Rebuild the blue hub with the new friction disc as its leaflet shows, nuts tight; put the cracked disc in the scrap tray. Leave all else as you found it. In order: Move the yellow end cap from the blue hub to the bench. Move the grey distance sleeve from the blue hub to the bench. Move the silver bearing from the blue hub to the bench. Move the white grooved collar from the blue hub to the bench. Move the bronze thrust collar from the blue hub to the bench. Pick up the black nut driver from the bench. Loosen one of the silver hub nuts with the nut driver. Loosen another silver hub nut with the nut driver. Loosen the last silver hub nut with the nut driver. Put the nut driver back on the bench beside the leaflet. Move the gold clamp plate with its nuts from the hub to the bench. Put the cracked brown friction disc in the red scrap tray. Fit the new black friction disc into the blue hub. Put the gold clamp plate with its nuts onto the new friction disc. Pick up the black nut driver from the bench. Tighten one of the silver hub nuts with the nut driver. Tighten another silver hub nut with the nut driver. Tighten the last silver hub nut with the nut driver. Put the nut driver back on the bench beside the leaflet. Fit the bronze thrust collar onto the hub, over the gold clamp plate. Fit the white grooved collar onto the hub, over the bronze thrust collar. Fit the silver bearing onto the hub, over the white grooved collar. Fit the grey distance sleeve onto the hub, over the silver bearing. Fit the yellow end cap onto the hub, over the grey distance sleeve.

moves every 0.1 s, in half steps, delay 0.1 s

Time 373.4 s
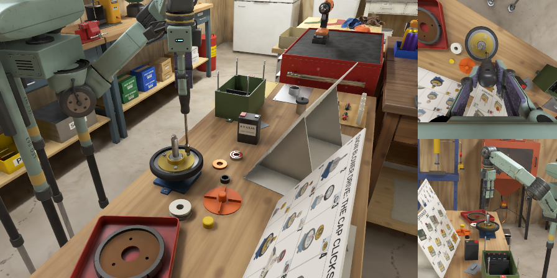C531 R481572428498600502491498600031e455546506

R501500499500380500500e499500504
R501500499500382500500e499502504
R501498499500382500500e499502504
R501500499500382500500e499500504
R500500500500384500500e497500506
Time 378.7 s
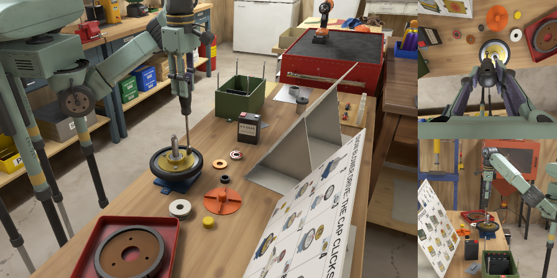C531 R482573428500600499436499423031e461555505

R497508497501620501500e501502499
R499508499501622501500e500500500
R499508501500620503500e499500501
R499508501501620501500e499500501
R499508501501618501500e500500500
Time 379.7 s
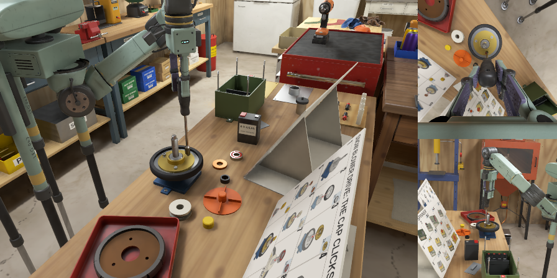C531 R480573428499600500476499597031e461554505

R502508504500622500500e499500504
R503508503500620500500e500502503
R501508501501620499500e501502501
R503506503501612499500e501502501
R503500500500564500500e497496500
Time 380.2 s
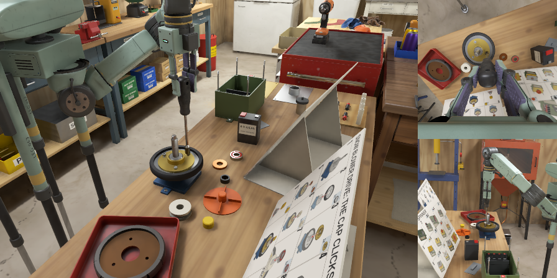C531 R480573429500600501576499565031e460554506

R503494500501508501500
R500492500501448499500
R497494500501406499500
R497498497500386500500e478472507
R498498496500382500500e485480502
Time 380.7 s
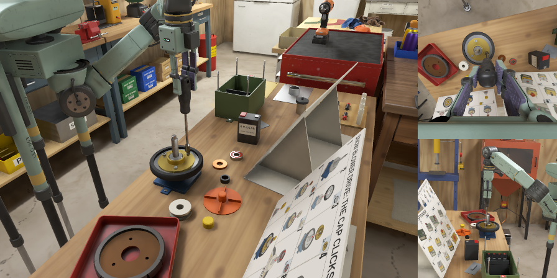C531 R480572429500600502552498585031e457549506

R500500497500386500500e490488502
R501500499500386500500e496496502
R501498499500384500500e500500500
R501498496500382500500e500502500
R500500497500382500500e500502500
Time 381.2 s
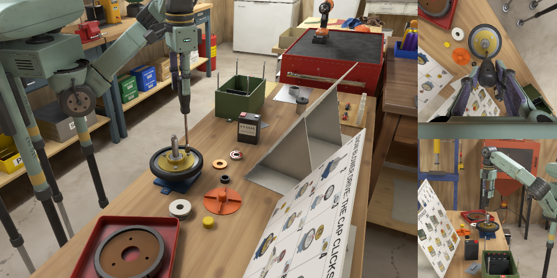C531 R481572428498600501449499586031e455546506

R501500499500384500500e500500503
R503500500500382500500e500500503
R503500500501382499500e500500500
R503500500501384499500e500500500
R503498500500384500500e499500501
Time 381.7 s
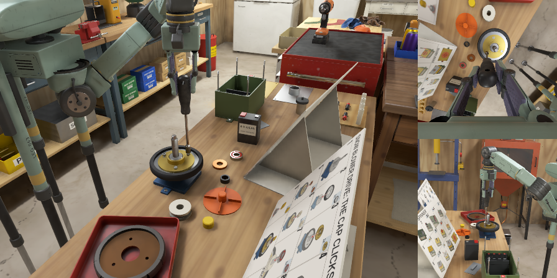C531 R481572428499600499400499494031e454546507

R501500501500382500500e500500503
R503500503500384500500e500500503
R501500501500382500500e499500501
R500500503500382500500e499500501
R500498503500382500500e499500501
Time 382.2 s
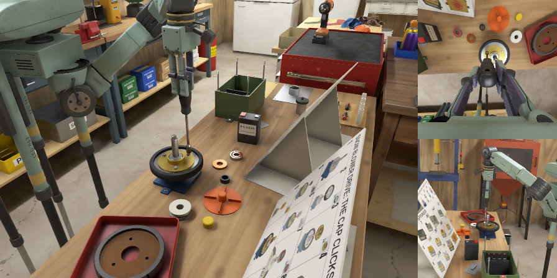C531 R482572428500600499460499408031e454546507

R500498503500384500500e500500500
R500500503500384500500e500500500
R500500503500384500500e500500500
R497500503500384500500e500500500
R497498503501384501500e500500500
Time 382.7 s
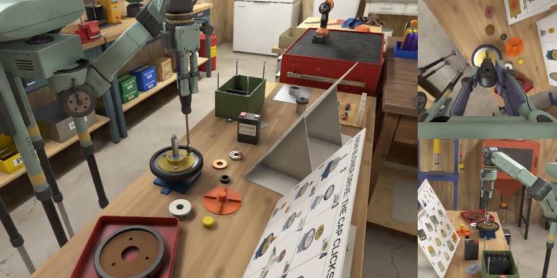C531 R482572429502600500563499423031e454546508

R497498503501384501500e501500499
R497502500500390500500e501500499
R499508499500432500500
R500512500500476500500
R500510500
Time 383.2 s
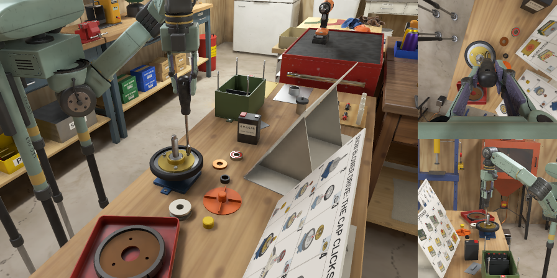C531 R481573429501600501600499496031e454546508

R500508500
hold
hold
R503508500500550500500e524532497
R504508498500600500500e542554492
R504508498500618503500
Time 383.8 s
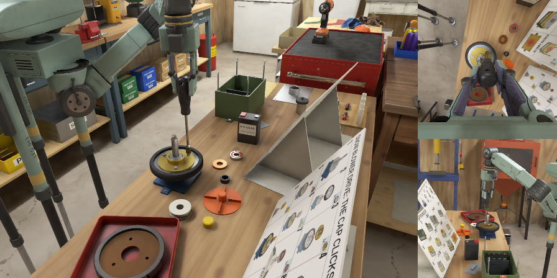C531 R481573429502600501596498474031e455548508

R503508497500620503500e528536493
R501508499499620501500e513518498
R501508499499622501500e506510500
R501508496501622501500e504508498
R501508496501620501500e504506498
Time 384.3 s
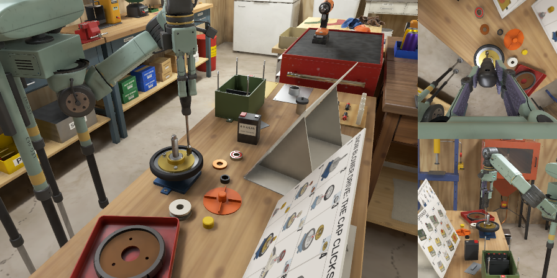C531 R482573429501600499519499402031e461555506

R500508497501618501500e503504500
R499508499500622503500e501504501
R499508499500622503500e503504500
R499508499501620501500e501504499
R499508499501620501500e501502499
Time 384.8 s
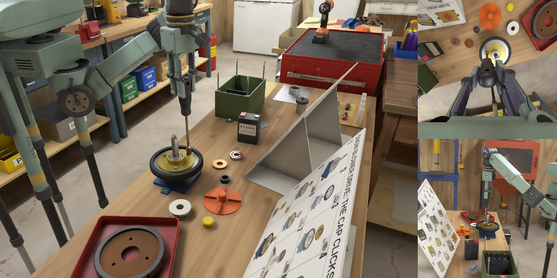C531 R481573428500600499421499438031e462556505

R499508499501620501500e500500500
R499508499500618503500e500500500
R497508500500622503500e499500501
R499508501500618500500e499500501
R499508501501618501500e499502504
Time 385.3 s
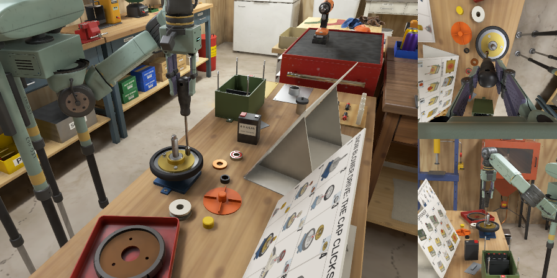C531 R481573428499600500410500543031e461555505

R499508501501620501500e499500501
R500508503501622501500e499500501
R500508503501620501500e500500503
R502508504501620501500e500500503
R502508504501618501500e500502503
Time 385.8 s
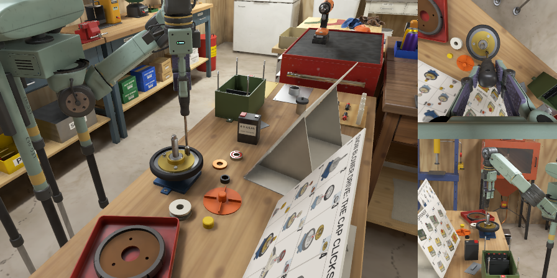C531 R480573428500600501498499600031e461554505

R503508503501618501500e500502503
R503508503501620501500e500502503
R501506501501612501500e500502503
R503500500501568501500
R501494499501510501500e491486498
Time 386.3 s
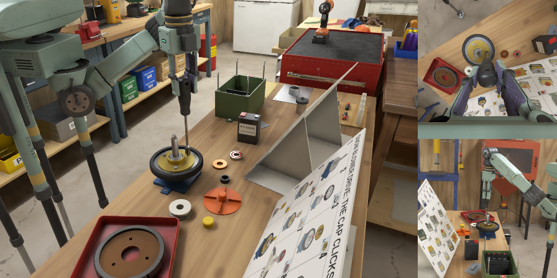C531 R481573429501600501584499554031e461554506

R500492497500450500500
R499494499500406497500
R499496499501386499500
R499498499500382500500e483480504
R501500499500386500500e500500500
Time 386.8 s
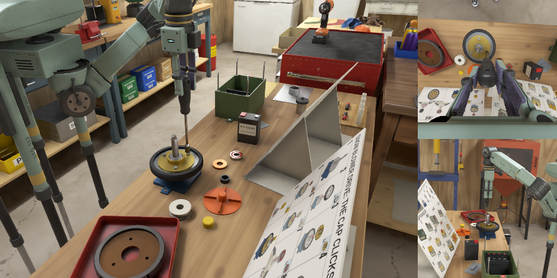C531 R481572428499600502532498595031e455546506

R501502499500386500500e503504500
R501500499500384500500e500502500
R501498499500382500500e500500503
R501498499500384500500e500500503
R501500499500382500500e500500503
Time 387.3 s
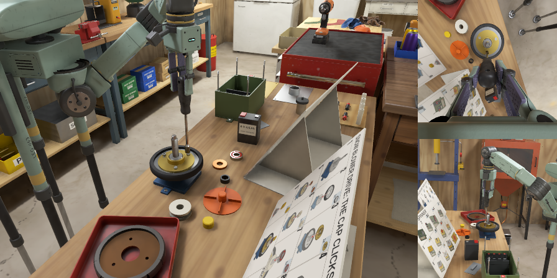C531 R481572428498600501440499580031e454546506

R500500500500384500500e499502501
R501500501500384500500e499500501
R501500501501382499500e499500501
R501500501501382499500e499498501
R500498500500382500500e499500501
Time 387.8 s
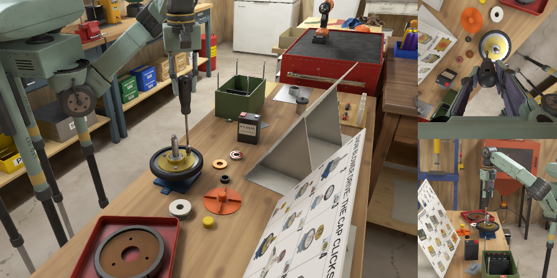C531 R481572428499600499404499471031e454546507

R501498501500384500500e501500501
R501500501500384500500e501500501
R500500500500386500500e499500501
R499500501500382500500e499500501
R500498503500382500500e499500501
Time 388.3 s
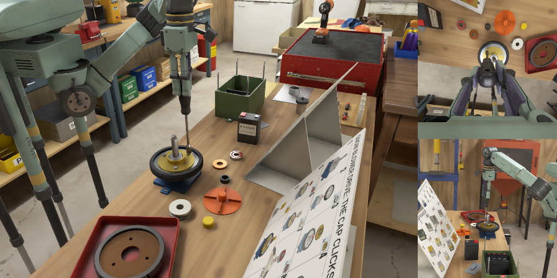C531 R482572428501600499481499402031e454546508

R500498503500382500500e500500500
R499500501500384500500e501500499
R499500501501386501500e501500499
R499500501501382501500e500500497
R499500499500380500500e500500497
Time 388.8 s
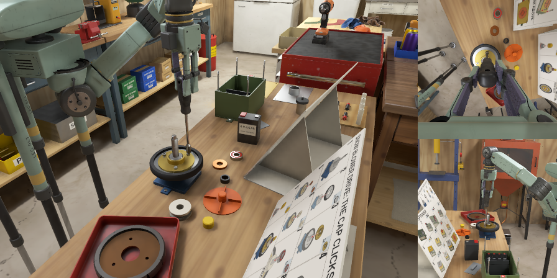C531 R481572429501600500579499438031e454546508

R499500499500390500500e501502499
R499506501500432500500
R499514501500476500500e503506506
R500510500
hold
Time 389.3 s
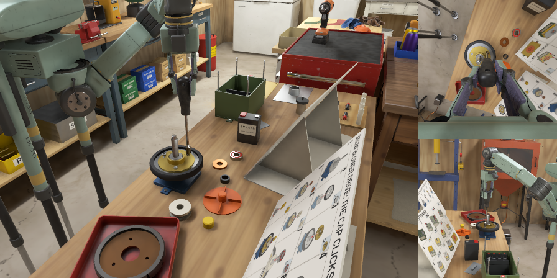C531 R481573429501600501600499498031e454546508

R501508499
hold
R500508500500510500500
R501508499500550500500
R503508500499594501500
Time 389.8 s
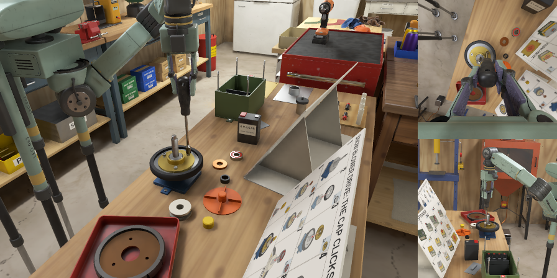C531 R481573429501600501600499492031e454547508

R504508498499616501500
R501508499499622501500e532544491
R501508499500622500500e517524496
R501508499500620500500e506510500
R501508499501618501500e503506500
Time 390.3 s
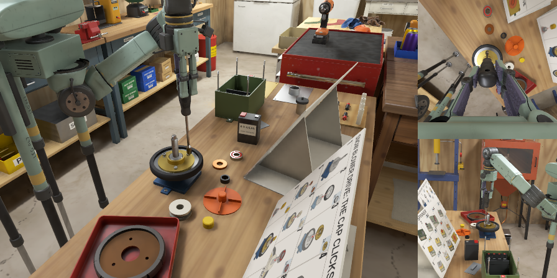C531 R481573429502600499542499409031e461555506

R503508497501622501500e503506500
R501508499500622503500e503504500
R500508497500620503500e503504500
R499508499500618500500e503504500
R499508499500620500500e501504501
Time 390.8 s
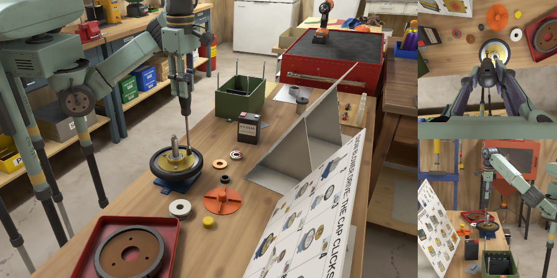C531 R481573428500600499437499423031e462556506

R500508500500620503500e500502500
R500508500500622503500e500500500
R499508499501622501500e500500500
R499508499501622501500e500498497
R500508500501620501500e499498499
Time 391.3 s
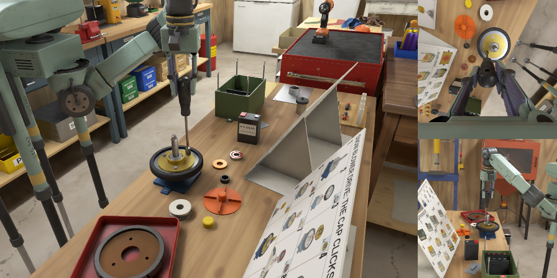C531 R481573428499600499402500522031e461555505

R499508501501622501500e500500500
R499508501501620501500e499500501
R500508503501618501500e499500501
R501508501501618501500e501502501
R501508501501620501500e501502501
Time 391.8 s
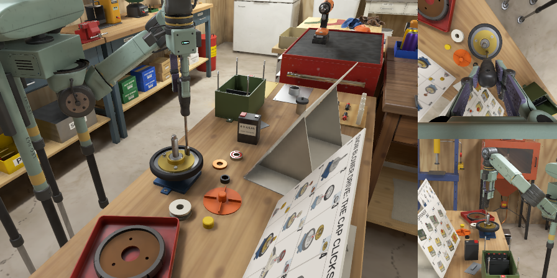C531 R481573428499600500476500597031e461554505

R501508501501622501500e499500501
R501508501501620501500e500502503
R501508501500622500500e500504503
R501506501500612500500e500504503
R503500500501568501500e497496500
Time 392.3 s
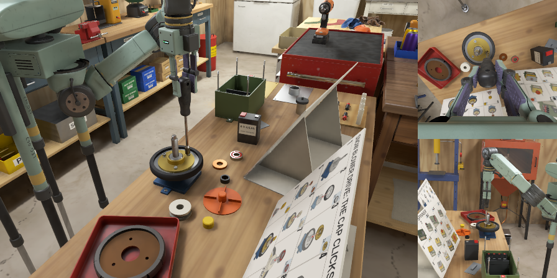C531 R481573429501600501576499565031e461554506

R501494499501508501500
R501492499500450500500
R500494500501406499500e465456509
R500498500500386500500e466458507
R499498499500384500500e483480504
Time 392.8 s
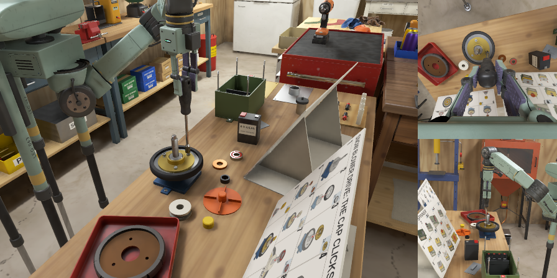C531 R481572428500600502553499585031e457549506

R500498500500384500500e496496502
R501500499500384500500e499500501
R501500499500382500500e500500503
R500500500500382500500e500500503
R500500500500384500500e500502503
